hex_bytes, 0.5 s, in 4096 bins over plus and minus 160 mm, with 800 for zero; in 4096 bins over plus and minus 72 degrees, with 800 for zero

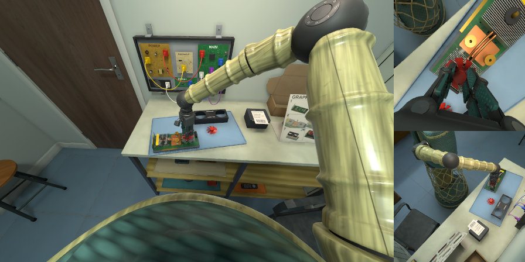R -56 594 533, 0 100 -1, -54 0 84, 26. Camera 680, 0 74 67, 100 0 0

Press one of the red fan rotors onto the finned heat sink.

800800872800800800D5A
